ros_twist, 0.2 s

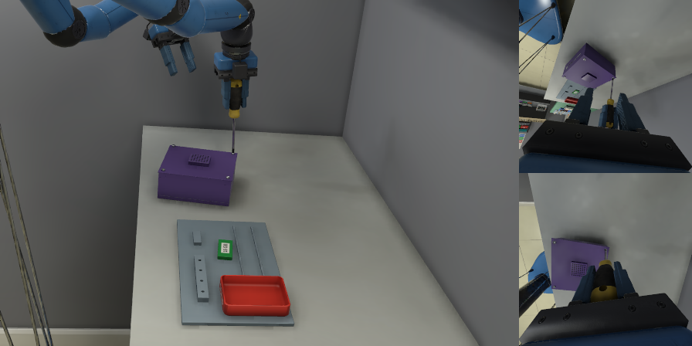R 644 151 215, 12 8 -99, 97 -23 10, 32. L 586 331 251, 13 -59 -80, 99 8 11, 44. Base. Camera -184 -1237 735, 51 76 -40, 85 -51 11

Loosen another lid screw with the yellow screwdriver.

right_twist: {linear: {x: -0.010, y: -0.004, z: -0.005}, angular: {x: -0.22, y: -0.23, z: 2.09}}
right_gripper: {position: 0.000}
left_twist: {linear: {x: 0.000, y: 0.000, z: 0.000}, angular: {x: 0.00, y: 0.00, z: 0.00}}
left_gripper: {position: 0.044}
cmd_vel: {linear: {x: 0.000, y: 0.000}, angular: {z: 0.00}}
